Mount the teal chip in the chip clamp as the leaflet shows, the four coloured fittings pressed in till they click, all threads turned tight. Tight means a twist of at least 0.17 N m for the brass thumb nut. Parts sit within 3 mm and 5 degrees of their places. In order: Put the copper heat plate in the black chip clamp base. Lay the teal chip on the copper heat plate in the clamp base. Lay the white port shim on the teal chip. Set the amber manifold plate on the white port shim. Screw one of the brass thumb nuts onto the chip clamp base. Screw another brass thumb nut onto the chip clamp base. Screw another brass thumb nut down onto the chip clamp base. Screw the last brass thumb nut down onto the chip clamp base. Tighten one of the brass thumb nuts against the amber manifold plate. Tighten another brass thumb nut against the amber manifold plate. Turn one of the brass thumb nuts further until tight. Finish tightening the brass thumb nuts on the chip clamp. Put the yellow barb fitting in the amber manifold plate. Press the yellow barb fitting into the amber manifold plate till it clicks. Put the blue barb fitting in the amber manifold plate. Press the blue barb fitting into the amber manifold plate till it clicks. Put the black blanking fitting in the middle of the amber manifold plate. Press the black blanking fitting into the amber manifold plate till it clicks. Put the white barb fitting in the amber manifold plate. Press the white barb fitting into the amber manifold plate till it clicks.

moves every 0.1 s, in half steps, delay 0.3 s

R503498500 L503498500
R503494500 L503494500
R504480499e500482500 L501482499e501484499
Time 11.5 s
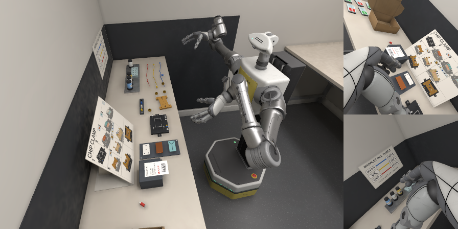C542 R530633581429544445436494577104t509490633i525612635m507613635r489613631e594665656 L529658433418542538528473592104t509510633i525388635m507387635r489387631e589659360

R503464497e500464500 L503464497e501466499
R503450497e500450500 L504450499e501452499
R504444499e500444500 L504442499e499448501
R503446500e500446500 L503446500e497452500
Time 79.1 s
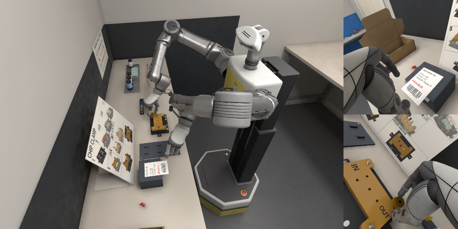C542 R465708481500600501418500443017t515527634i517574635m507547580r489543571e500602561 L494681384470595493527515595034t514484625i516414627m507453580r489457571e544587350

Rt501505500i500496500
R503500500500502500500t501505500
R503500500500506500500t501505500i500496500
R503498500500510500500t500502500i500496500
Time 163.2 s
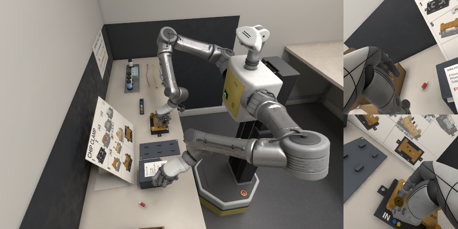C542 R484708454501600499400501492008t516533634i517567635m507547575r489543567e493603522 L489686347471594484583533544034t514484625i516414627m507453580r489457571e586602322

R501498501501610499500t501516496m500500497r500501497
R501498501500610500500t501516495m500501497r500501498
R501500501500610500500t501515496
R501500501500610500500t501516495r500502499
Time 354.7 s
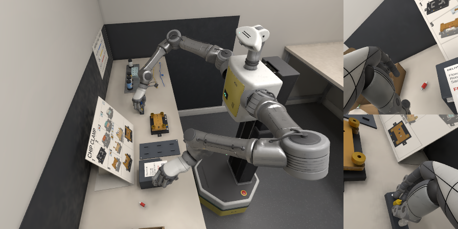C542 R443714501500600500444500417013t516536635i526564636m507566635r489543572e505625581 L489686347471594484583533544034t514484625i516414627m507453580r489457571e586602322

Rt500500499i500498499m500495500
Rt500503499i499497499m500499499
Rt501508497i499496498m500498498r500500499
Rt501513497i499495499m500497498r500500497
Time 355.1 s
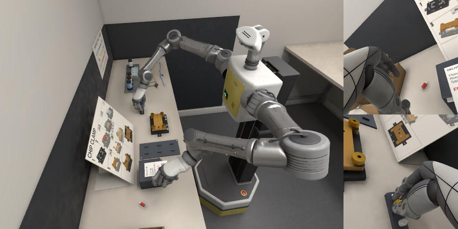C542 R443714501500600500444500417005t517539635i526558636m507561636r489543572e505625581 L489686347471594484583533544034t514484625i516414627m507453580r489457571e586602322

R501496501t501510498
R501484501t501508498r500500497
R504466499t501508498i498495498r500500497
R516444485500500503500t501508498r500500497
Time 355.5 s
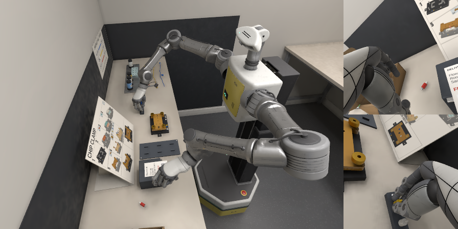C542 R443714501500600500444500417003t517540634i526558636m507560635r489543571e505625581 L489686347471594484583533544034t514484625i516414627m507453580r489457571e586602322

R532432467498500507500
R554444441495500513500t501509497r500501497
R572466419495498515500t501510497i499494498m499495498e490396430
R584482405495496510500t501510496m499494497r500501497e480364376
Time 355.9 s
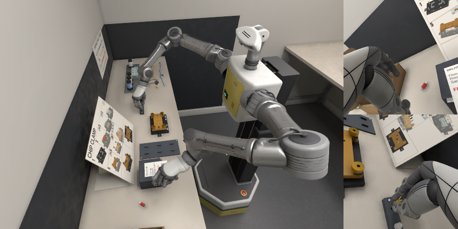C542 R445706499499600499444499417003t517540635i526557636m507561636r489543566e507620582 L489686348471594484583533544034t514484625i516414627m507453580r489457571e586602322

R584488405498496504500t501510496r500501497
R577496412503500497500t501510496
R574504418505500490500t501510497r500501498e489448374
R563508430505498487500e489482415
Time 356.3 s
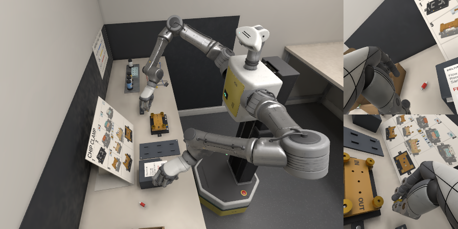C542 R459700482490599495446491416002t517541634i527557636m507560635r489545563e506598568 L489686348471594484583533544034t514484625i516414627m507453580r489457571e586602322

R552508444503498489500t501510497r500501499e489498442
R535504462503498492500t501510497m500495498e491502461
R524502475t500507498i498496498m500496498e494504479
R513500488500500497500t500507498r500500501e495506491
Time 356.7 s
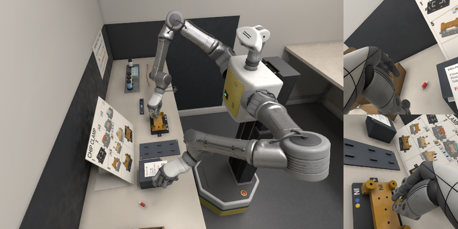C542 R474701466496600499447497416002t517541634i527557636m506560635r489546560e504583540 L489686347471594484583533544034t514484625i516414627m507453580r489457571e586602322

R506500497499500499500t500507498e494508500
R503498503t500507498e496506504
Rt500507498m500497499r500500501
R503500503t500508498
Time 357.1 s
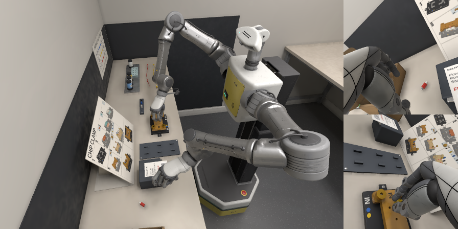C542 R478701461500600500447500415002t517540634i526557636m507560635r489546561e504582534 L489686347471594484583533544034t514484625i516414627m507453580r489457571e586602322

R503508503497500503500t500508498
R504518504496500504500t500508498m500496498
R504520504t500508498e486526508
R503518503t500508498e486524508
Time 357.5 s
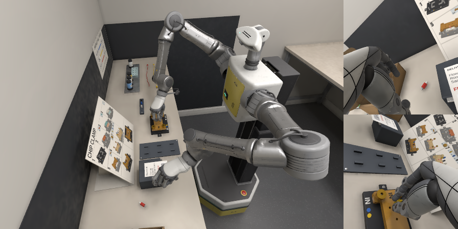C542 R478702461500600500447500415002t517540634i526557636m507560635r489546562e504582534 L489686347471594484583533544034t514484625i516414627m507453580r489457571e586602322

R503512503t500508497e490520507
R501508501t500508497e491516505
R501506501t500508497e493514507
R501504501t500508498e493512507
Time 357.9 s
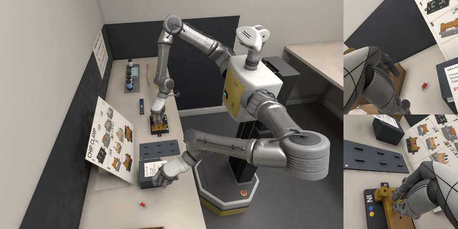C542 R478706461498600498447498415002t517540635i526557636m507560635r489546562e501586535 L489686347471594484583533544034t514484625i516414627m507453580r489457571e586602322

R503504503499500501500t499508498e494512505
Rt499508498r500500499e496512507
Rt499508497
R501500501t499509497
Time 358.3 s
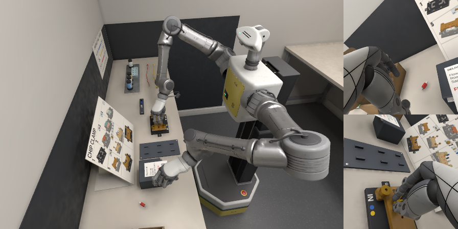C542 R478707461498600498447497415002t517540634i526557636m507560635r489546562e500588536 L489686347471594484583533544034t514484625i516414627m507453580r489457571e586602322

Rt499509497
Rt499509497m500495498
Rt499507498i499496499m500496499
Rt500502500i500499500m500499500
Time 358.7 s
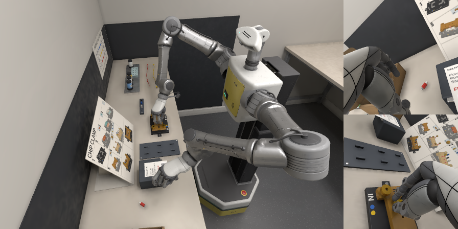C542 R478708461498600498447497415002t517540634i526557636m507560635r489546561e500589537 L489686347471594484583533544034t514484625i516414627m507453580r489457571e586602322

Rt500499500i500501500m500501500
hold
Ri500501500m500501500
Rt500499500i500501500m500501500
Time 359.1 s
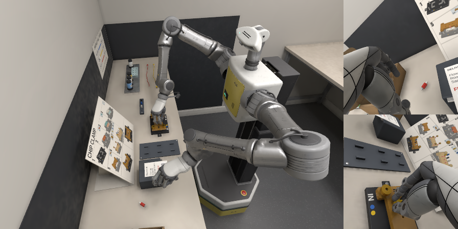C542 R478708461498600498447497415003t517539635i526557636m507560636r489546561e500589537 L489686347471594484583533544034t514484625i516414627m507453580r489457571e586602322

Rt500497500i500504500m500504500
Rt499493499i499510499m500508499r500499503
Ri499510499r500499506
Rt500497500i500506500m500503500r500499506
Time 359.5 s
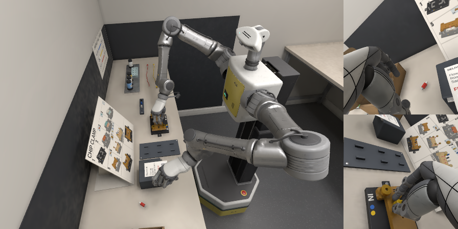C542 R478708461498600498447497415007t516538635i526559636m507562636r489546561e500589537 L489686347471594484583533544034t514484625i516414627m507453580r489457571e586602322

Rr500499506
Rr500498505
R501496501
R501492501501500499500
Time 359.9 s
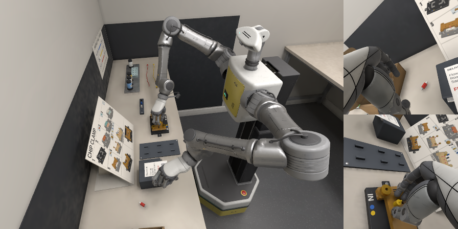C542 R478708461498600498447497415021t516532634i526569635m507569635r489545567e500589537 L489686347471594484583533544034t514484625i516414627m507453580r489457571e586602322

R501488501503500497500
R501486501503500497500e503494503
R500488500503500497500e501498504
R501492501
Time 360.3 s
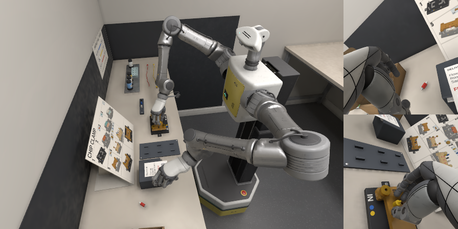C542 R478707461498600498447497415020t516532634i526568635m507569635r489543571e500589537 L489686347471594484583533544034t514484625i516414627m507453580r489457571e586602322

hold
hold
hold
hold
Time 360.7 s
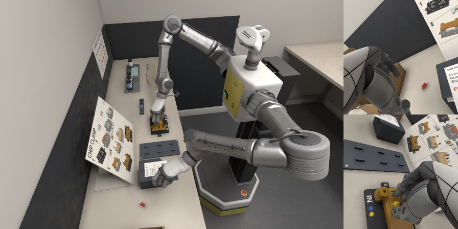C542 R478705461500600500447500415020t516532634i526568635m507569635r489543571e501587537 L489686347471594484583533544034t514484625i516414627m507453580r489457571e586602322

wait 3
Rt501504500i500497500m500496500
Rt501505500i500495500m500495500
Rt501505500i500495500m500495500
Rt501505500i500495500m500495500
Rt501504500i500495500m500495500
Rt501504500i500495500m500495500
Rt501504500i500494500m500494500
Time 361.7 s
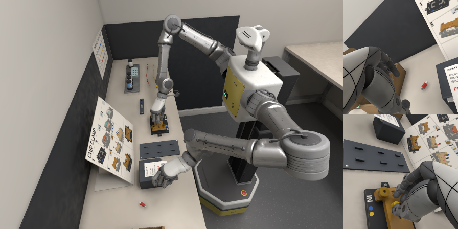C542 R478705461500600500447500415012t516536634i526565635m507565635r489543571e501587537 L489686347471594484583533544034t514484625i516414627m507453580r489457571e586602322

Rt501504500i500495500
R503502503m500499500
R503506503t500504499i499498499m500497498
R503510503t501508497i498497498m499496497r500501497
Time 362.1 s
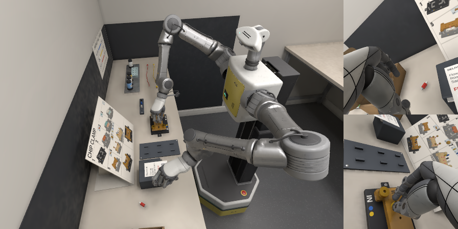C542 R478705461500600500447500415000t517542634i526558636m507558636r489543571e501587537 L489686347471594484583533544034t514484625i516414627m507453580r489457571e586602322

R503514503t501511496i498496498m499494497r500500497e488522505
R503520503t501512495i499496498m499493497r500500497e486526505
R501526501t500506498i500499499m500497499r500500497e484528501
R501530501t500505498r500500497
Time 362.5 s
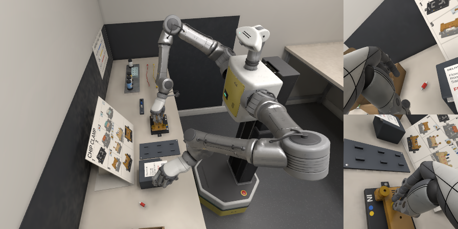C542 R478706461500600500447500415000t517543635i525555635m507557636r489543570e501588537 L489686347471594484583533544034t514484625i516414627m507453580r489457571e586602322

R501532501r500501498
R503534503
R503534503
hold
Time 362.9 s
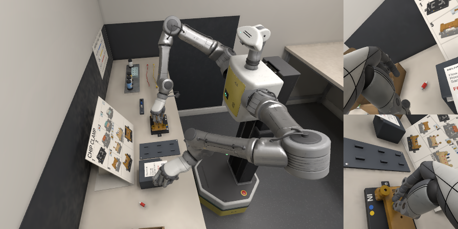C542 R478707461499600500447499415000t517543634i525554634m506554634r489543566e500590538 L489686348470594484583534544034t514484625i516414627m507453580r489457571e585602322

R503534503
R503530503
R503520503
R503510503
R504500502
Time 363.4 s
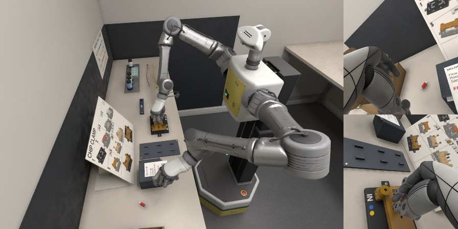C542 R478707461499600500447499415000t517542634i525554634m506554633r489544565e499590538 L489686348470594484583534544034t514484625i516414627m507453580r489457571e585602322

R504492502
R504490502t500506499
R503488500
Rt500506498i499498500
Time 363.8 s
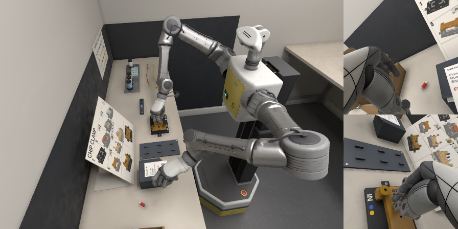C542 R478706461500600500447500415000t517543634i525555634m506554634r489544565e500589538 L489686347471594484583533544034t514484625i516414627m507453580r489457571e585602322

Rt500508498i499498500m500498499r500501499
Rt501509497i499497499m500497498
Rt501509497r500501498
Rt500507497i500498499m500499499r500500499
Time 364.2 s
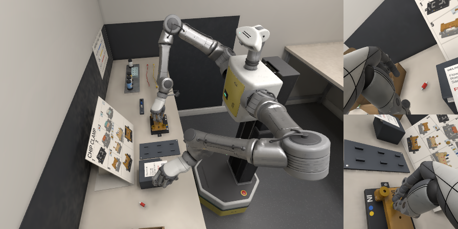C542 R478705461500600500447500415000t518544634i525554634m506554634r489544565e501588538 L489686347470594484583533544034t514484625i516414627m507453580r489457571e586602322

Rt499498499i501506501m500507501r500499503
Rt498488500i502514501m500516502r500498507
Rt497485501i502516501m500517502r500498507
Rt498487501i500512500m500512501
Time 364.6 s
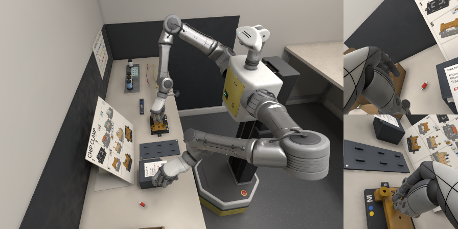C542 R478705461500600500447500415000t518544634i525555635m507554634r489545563e501588538 L489686347471594484583533544034t514484625i516414627m507453580r489457571e586602322

Rt499494500r500500502
hold
hold
hold
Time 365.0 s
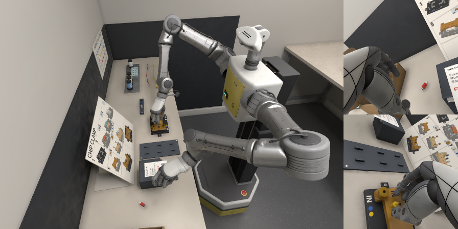C542 R478705461500600500447500415025t515530634i526571636m507572636r489543571e501588538 L489686347471594484583533544034t514484625i516414627m507453580r489457571e586602322

hold
R503490503
R501476504
R492466521500484506500
R476464550497456514500
R459472579498432521500
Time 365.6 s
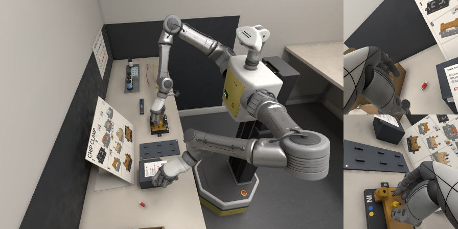C542 R478704461500600500447500415027t515529634i526572635m507572636r489543572e501587539 L489686347471594484583533544034t514484625i516414627m507453580r489457571e586602322

R443484603500418527500
R435492612505412526500
R435496615511410520500
R435500609515408510500
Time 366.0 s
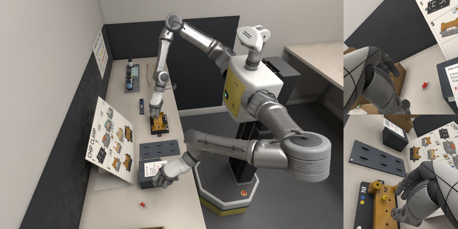C542 R473698469492600498472496404027t515529634i526572635m507572636r489543572e504594559 L489686347470594484583533544034t514484625i516414627m507453580r489457571e586602322

R434506605518406502500
R434510602519408491500
R434512600519414482500
R442512587518424481500
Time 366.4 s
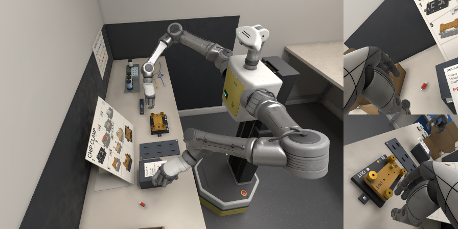C542 R459697492479598494535502406027t515529634i526572635m507572636r489543572e506615579 L489686348471594484583533544034t514484625i516414627m507453580r489457571e586602322

R452510572513436482500
R467508553512450486500
R480504535507468490500
R492502518506482495500
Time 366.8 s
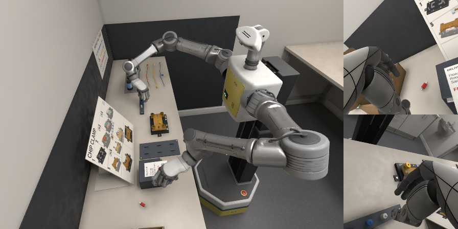C542 R446699512491600496583505444027t515529634i526572635m507572636r489543572e497624566 L488686348471594484583533544034t514484625i516414627m507453580r489457571e586602322

hold
hold
R501498501
hold
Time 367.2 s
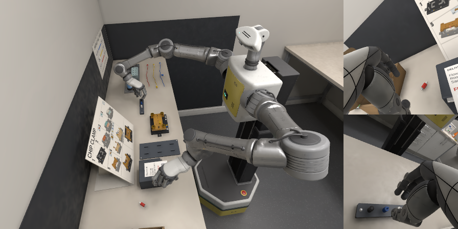C542 R441700520500600499594500467027t515529634i526572635m507572636r489543572e491630555 L489686347471594484583533544034t514484625i516414627m507453580r489457571e586602322

hold
R503518500
R503536500
R504554502
R503556503
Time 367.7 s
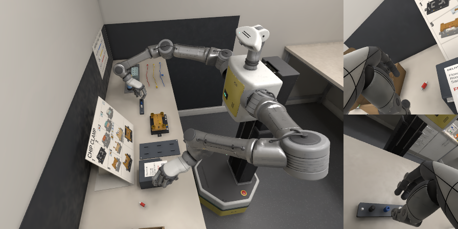C542 R440700520500600500595500467027t515529634i526572635m507572636r489543572e491630554 L489686347471594484583533544034t514484625i516414627m507453580r489457571e586602322

R503546503
R503528500
R503512500
hold
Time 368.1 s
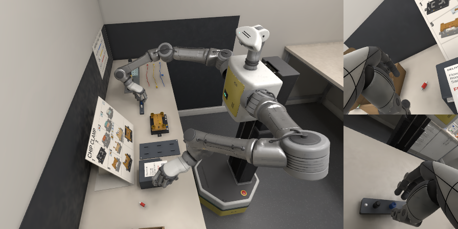C542 R440710520500600500595500467027t515529634i526572635m507572636r489543572e490636552 L489686347471594484583533544034t514484625i516414627m507453580r489457571e586602322

hold
hold
Rt500503500i500496500m500496500
Rt501504500i500495500m500494500
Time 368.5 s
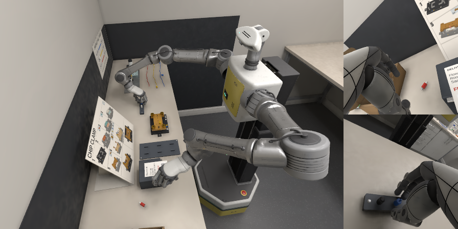C542 R440714520500600500595500467027t515529634i526572635m507572636r489543572e490639552 L489686347471594484583533544034t514484625i516414627m507453580r489457571e586602322

R504498502t501504500i500495500
Rt501504501i500495500m500494500
Ri500495500m500494500
Rt501504500i500495500m500494500
Rt501506500i500494500m500494500
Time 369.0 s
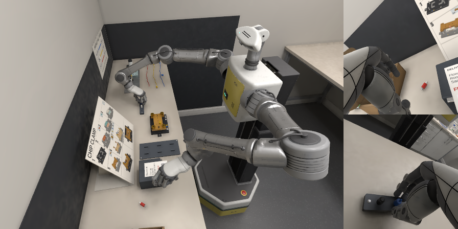C542 R440714520500600500595500467018t516533634i526567635m507567636r489543572e490639552 L489686347471594484583533544034t514484625i516414627m507453580r489457571e586602322

Rt501506500i500494500m500494500
Rt501505500i500494500m500495500
Rt500503499i499498499m500498499
Rt501508497i499497498m500496497r500500498
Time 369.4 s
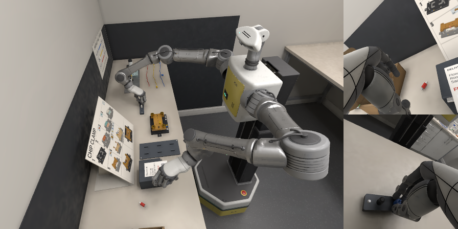C542 R440714520500600500595500467006t516538635i526561636m507559636r489543572e490639552 L489686347471594484583533544034t514484625i516414627m507453580r489457571e586602322

Rt501512495i498496497m500495496r500500497
R503490503t501511496r500500497
R503472503t501510497r500500497
R510450490498488504500t501509497i499494498r500500497
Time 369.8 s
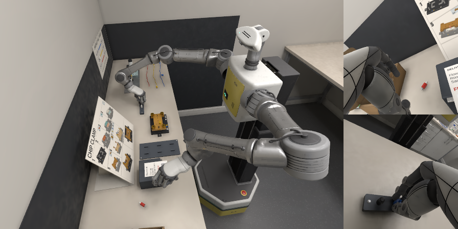C542 R440714520500600500595500467003t517539635i526559636m507558636r489543570e490639552 L489686347471594484583533544034t514484625i516414627m507453580r489457571e586602322

R522436471498466510500t501509497r500500497e499438493
R534440446499442514500e502420479
R545460425502422520500t500509497r500501497e500428467
R553480413505408523500t501509498r500501497e497436453
